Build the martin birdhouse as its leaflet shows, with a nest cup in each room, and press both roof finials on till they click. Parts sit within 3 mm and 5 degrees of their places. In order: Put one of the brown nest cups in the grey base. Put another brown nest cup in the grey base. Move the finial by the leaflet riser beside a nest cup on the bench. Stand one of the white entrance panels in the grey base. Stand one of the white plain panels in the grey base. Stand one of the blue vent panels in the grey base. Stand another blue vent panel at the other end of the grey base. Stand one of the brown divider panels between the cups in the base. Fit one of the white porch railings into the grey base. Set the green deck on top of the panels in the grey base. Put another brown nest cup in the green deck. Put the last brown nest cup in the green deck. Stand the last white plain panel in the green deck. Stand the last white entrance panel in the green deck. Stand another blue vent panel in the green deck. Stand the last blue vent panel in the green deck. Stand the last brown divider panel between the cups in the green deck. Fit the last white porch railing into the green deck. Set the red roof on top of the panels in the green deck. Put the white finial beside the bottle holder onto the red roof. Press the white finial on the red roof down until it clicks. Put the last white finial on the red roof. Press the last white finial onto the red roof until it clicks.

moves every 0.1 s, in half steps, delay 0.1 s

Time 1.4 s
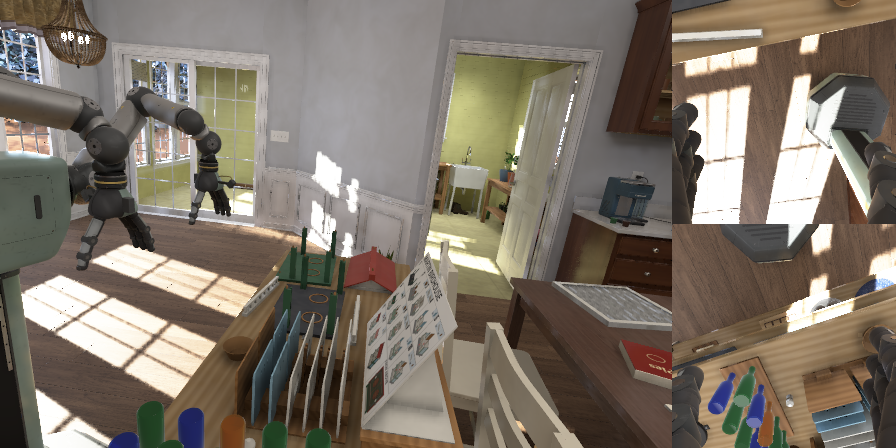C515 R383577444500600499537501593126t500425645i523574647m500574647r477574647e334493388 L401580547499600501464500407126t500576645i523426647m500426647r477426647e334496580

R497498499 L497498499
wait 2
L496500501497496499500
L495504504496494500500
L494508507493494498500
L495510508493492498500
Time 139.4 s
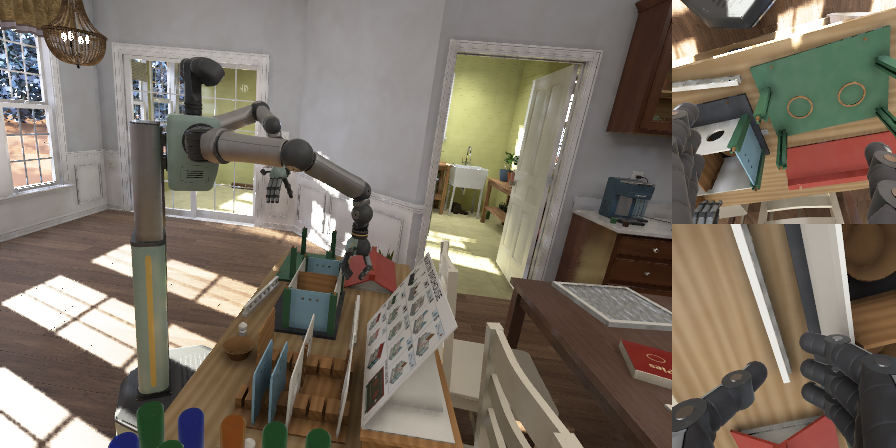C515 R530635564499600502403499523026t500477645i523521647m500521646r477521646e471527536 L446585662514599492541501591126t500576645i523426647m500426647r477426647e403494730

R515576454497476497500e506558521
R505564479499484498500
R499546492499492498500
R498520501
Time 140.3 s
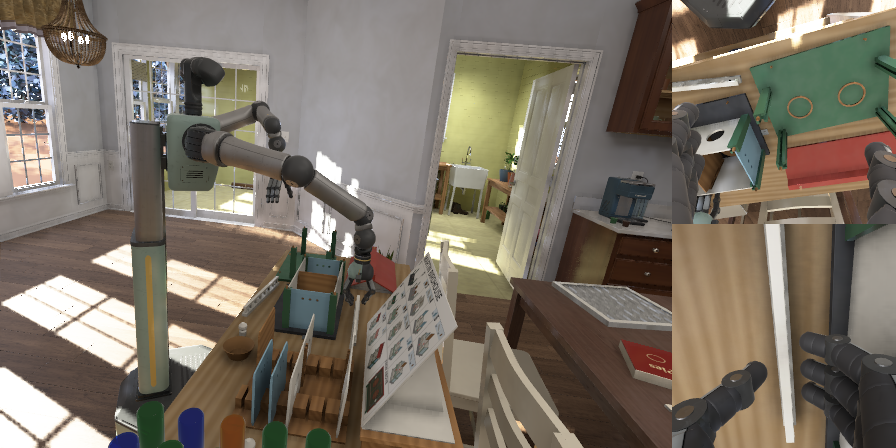C515 R533650558500600500400500510026t500477645i523521647m500521646r477521646e472537539 L446585662514599492541501591126t500576645i523426647m500426647r477426647e403494730

R497496503
hold
R497496503
hold
hold
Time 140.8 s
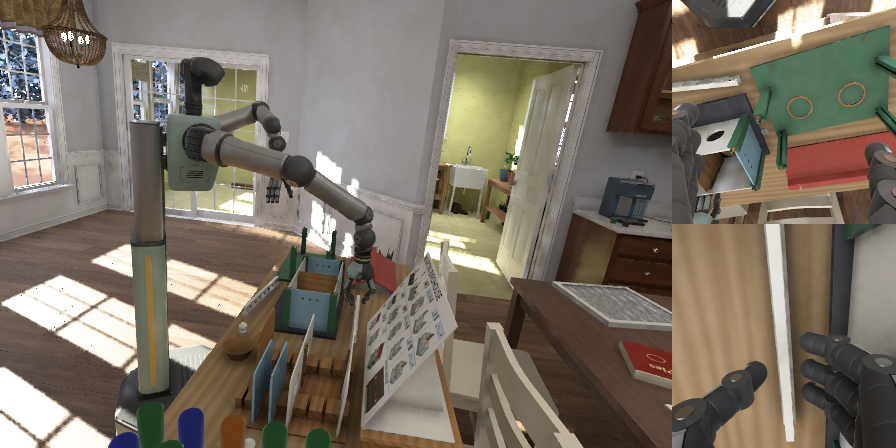C515 R533650558500600500401500510026t500477645i523521647m500521646r477521646e472537540 L446585662514599492541501591126t500576645i523426647m500426647r477426647e403494730

hold
R497526499
R497554499501498502500
R496560500
R498548501
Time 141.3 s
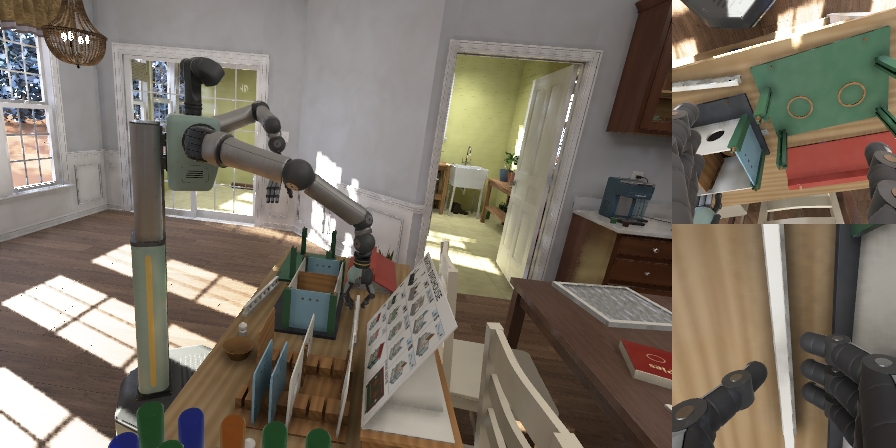C515 R533657558499600501400499509026t500477645i523521647m500521646r477521646e472544545 L446585662515599492541501591126t500576645i523426647m500426647r477426647e403494730

R496526501
hold
hold
R497496499
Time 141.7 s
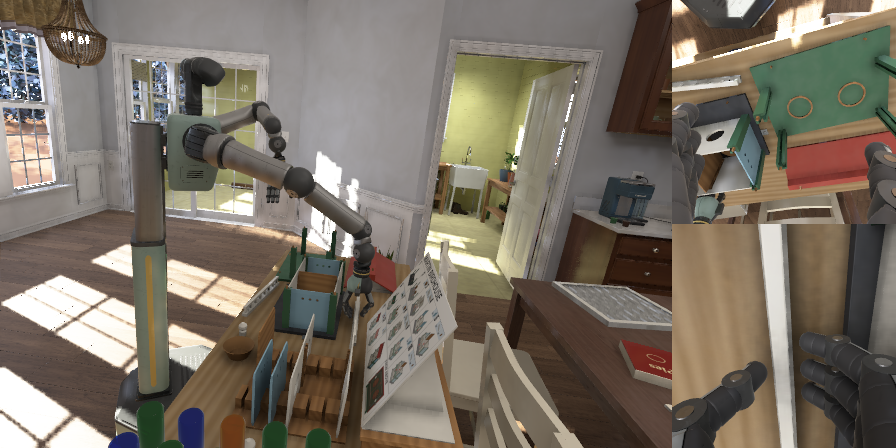C515 R533663558499600501400499509026t500477645i523521647m500521646r477521646e472547547 L446585662514599492541501591126t500576645i523426647m500426647r477426647e403494730

hold
R496492501
R496468501
R498442501
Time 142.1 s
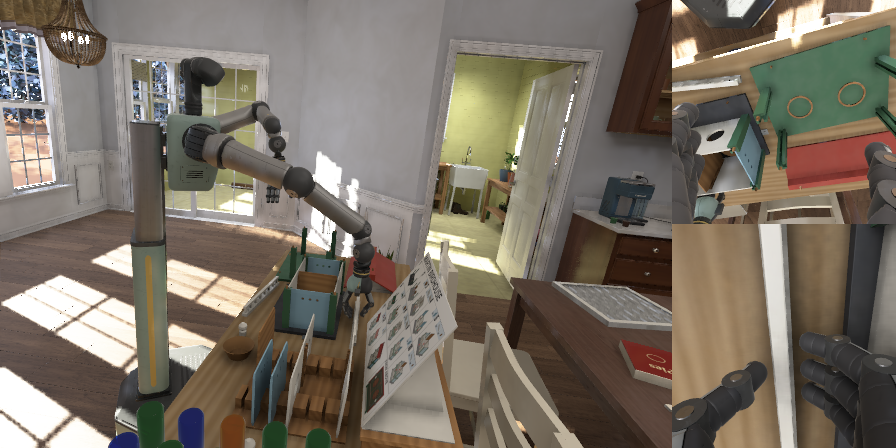C515 R533662558499600501400499509026t500477645i523521647m500521646r477521646e472545545 L446585662514599492541501591126t500576645i523426647m500426647r477426647e403494730

R498436501
R496446500
R496468500
hold
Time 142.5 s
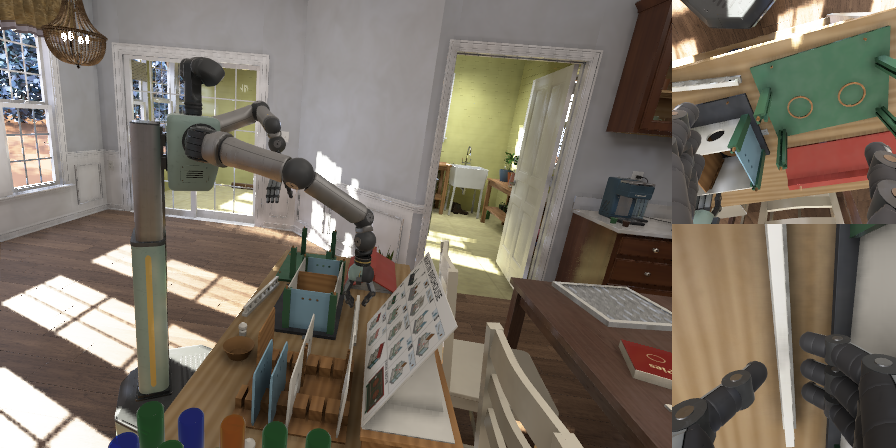C515 R533650558500600501400500509026t500477645i523521647m500521646r477521646e472538540 L446585662515599492541501591126t500576645i523426647m500426647r477426647e403494730

hold
hold
hold
R496526501
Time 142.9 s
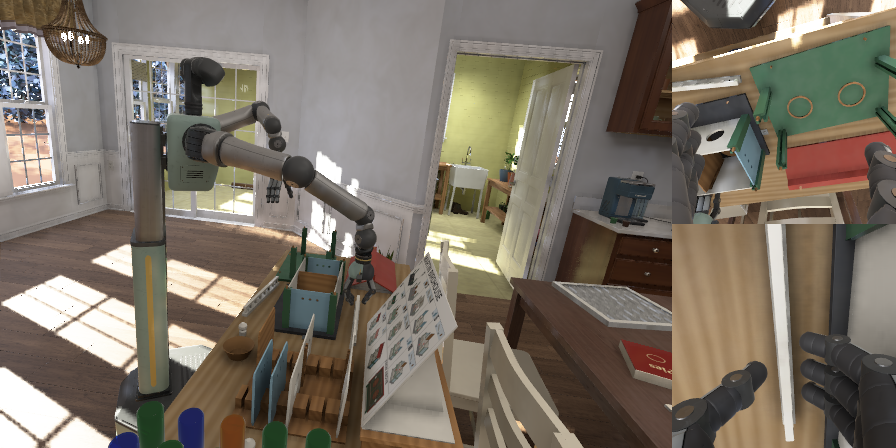C515 R533650558499600501400499509026t500477645i523521647m500521646r477521646e472538540 L446585662514599492541501591126t500576645i523426647m500426647r477426647e403494730

R496554501499502498500
R496560501
R498546501
R496526501
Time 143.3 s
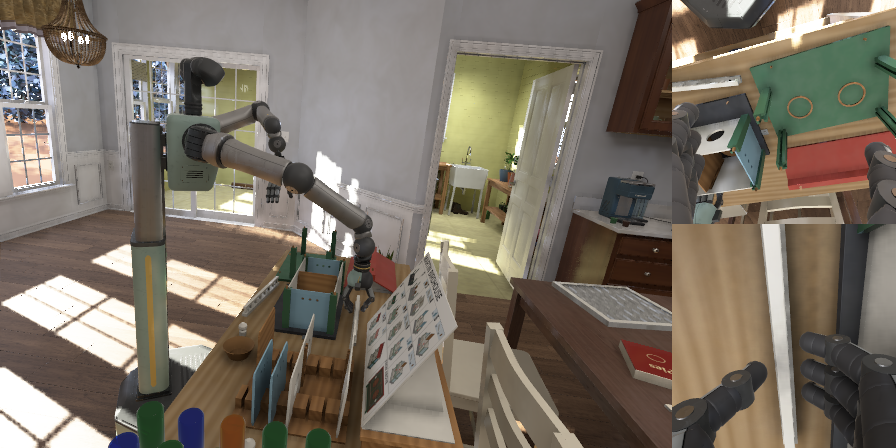C515 R533660558499600500401499510026t500477645i523521647m500521646r477521646e472546546 L446585662514599492541501591126t500576645i523426647m500426647r477426647e403494730

hold
hold
hold
Rt500502500i500498500m500499500r500499500
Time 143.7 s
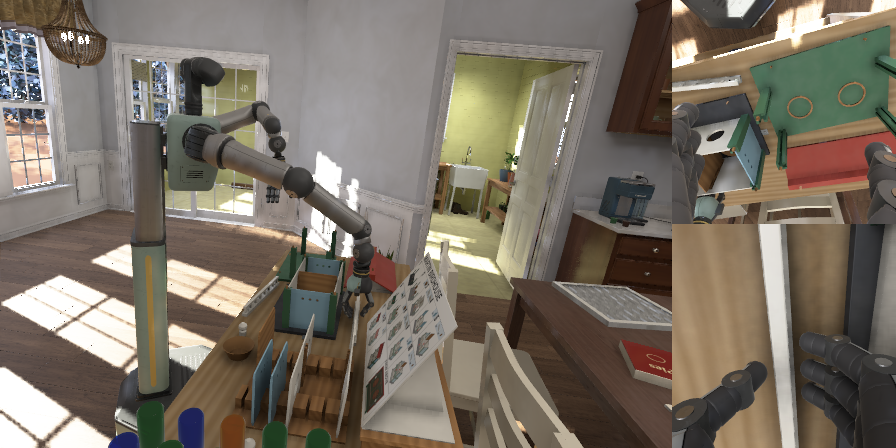C515 R533662558500600500401500510026t500477645i523521647m500521646r477521646e472547546 L446585662515599492541501591126t500576645i523426647m500426647r477426647e403494730

Rt500505500i500495500m500496500r500496500
Ri500495500
Rt500505500i500494500m500496500r500496500
Rt500505500i500494500m500496500r500496500
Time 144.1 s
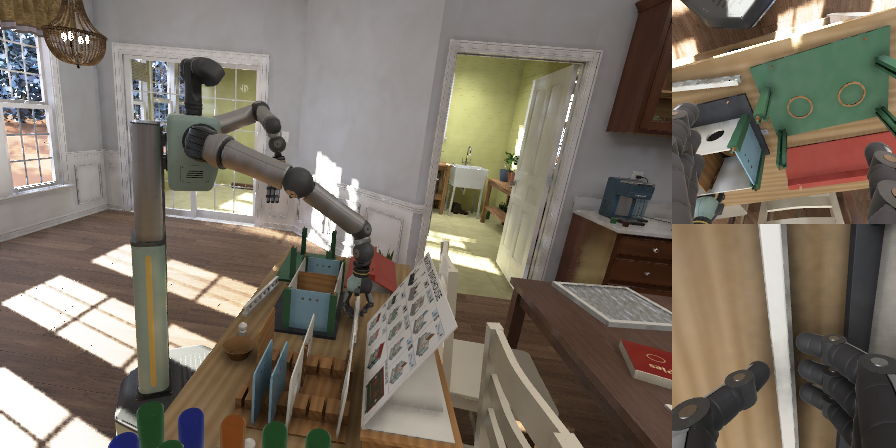C515 R533663558500600500401500510019t500481645i523517647m500518646r477518646e472547546 L446585662514599492541501591126t500576645i523426647m500426647r477426647e403494730

Rt500505500i500494500m500496500r500496500
Rt500505500i500495500m500496500r500496500
Rt500502500m500496500r500496500
Rt500500499i500499499m500496500r500496500
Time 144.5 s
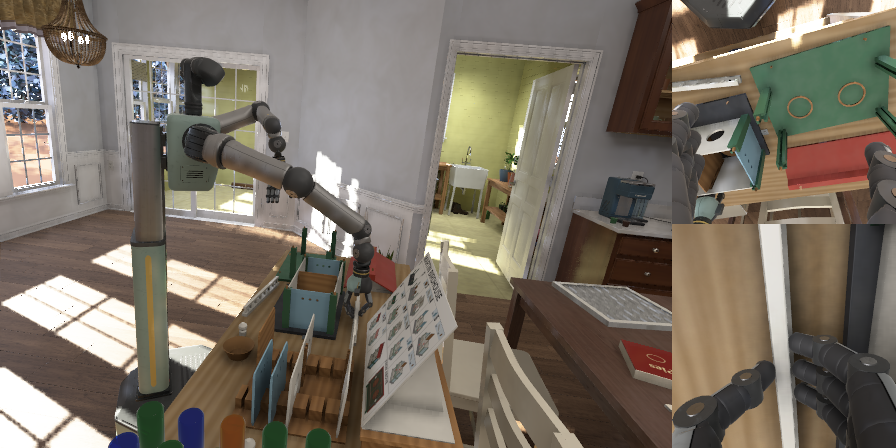C515 R533662558500600500401500510011t500485645i523512647m500513646r477513646e472547546 L446585662514599492541501591126t500576645i523426647m500426647r477426647e403494730

Rt500505498i500496498m500499499r500499499
Rt500509497i500495498m500498499r500498499
Rt500513495i500494498m500497498r500497498
Rt500511496
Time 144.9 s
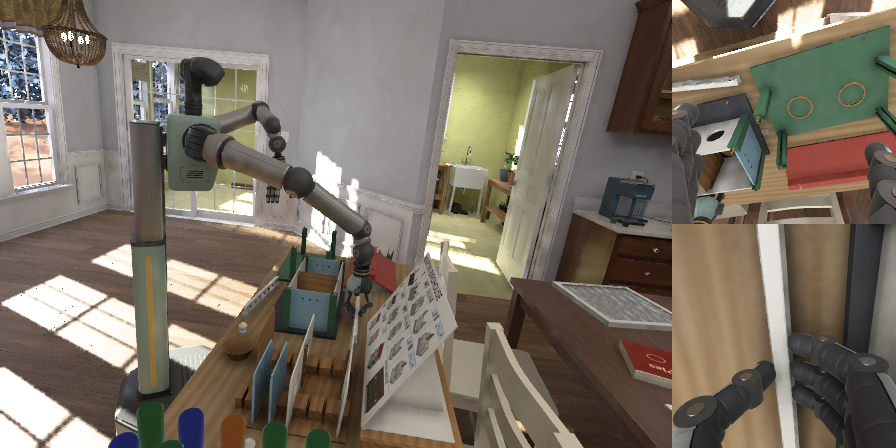C515 R533662558500600500401500510008t500486645i523512647m500512646r477512646e472547546 L446585662514599492541501591126t500576645i523426647m500426647r477426647e403494730

Ri500493498m500496499r500495499
Rr500495498
Rm500495498
hold
R496494501
R496470501
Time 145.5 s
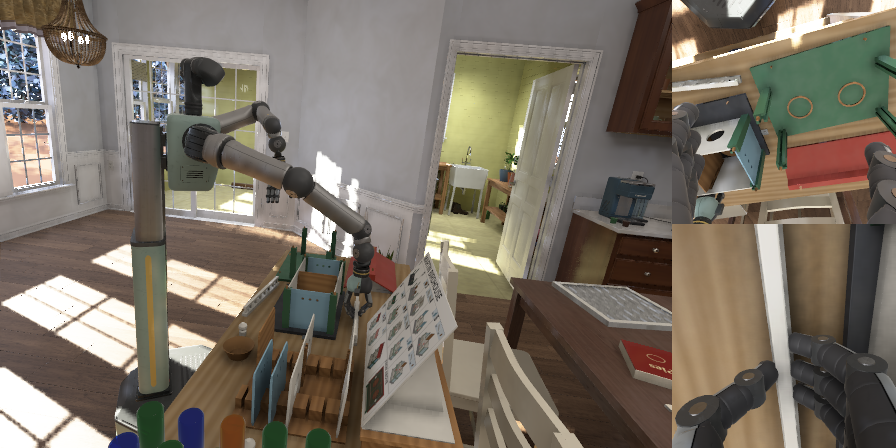C515 R533662558500600500401500510008t500487645i523511647m500512646r477513646e472547546 L446585662514599492541501591126t500576645i523426647m500426647r477426647e403494730

R498440501
R498418501
R496408500
R494398500
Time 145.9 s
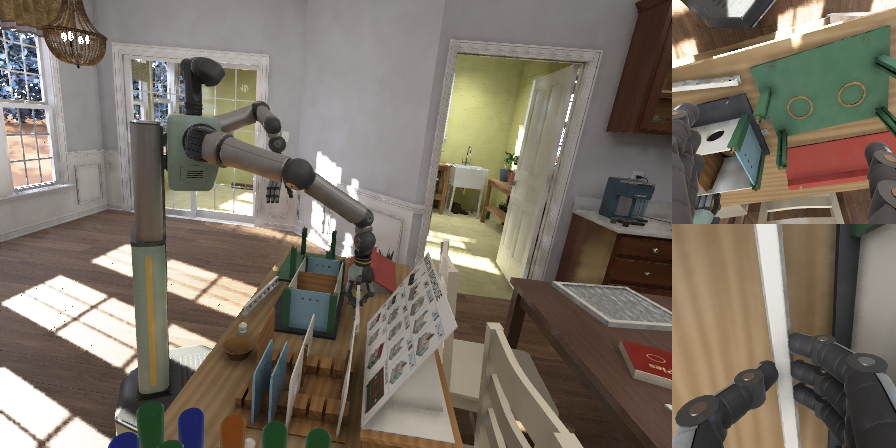C515 R533647558500600501401500510008t500487645i523511647m500512646r477512646e471536538 L446585662514599492541501591126t500576645i523426647m500426647r477426647e403494730

R489396504e494440472
R471392508e488436466
R452392513 Le502502499
R432406518e470454447
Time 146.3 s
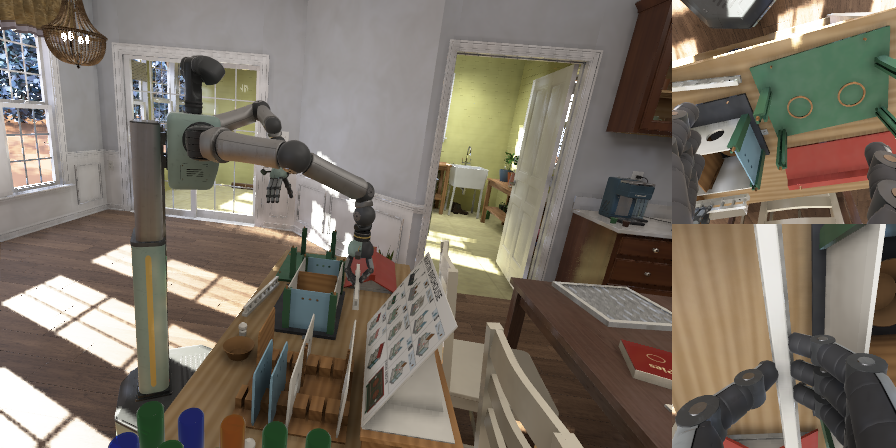C515 R528624560501600501400501510008t500487645i523511647m500512646r477512646e467523527 L446585662514599492541501591126t500576645i523426647m500426647r477426647e403493730

R413422519
R401434526
R390452530
R386472531
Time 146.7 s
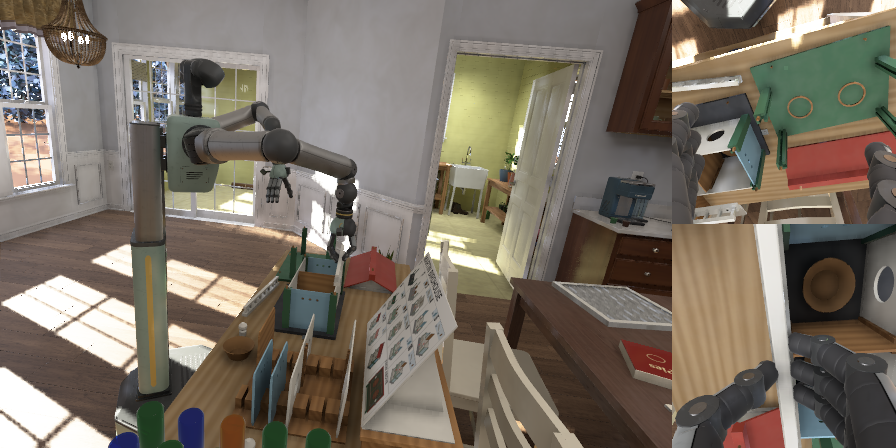C515 R507610565501600500400501510008t500487645i523511647m500512646r477513646e458518514 L446585662514599492541501591126t500576645i523426647m500426647r477426647e402494730

R384486532
R384502532e484502478
R383518530
R387536529501500504500
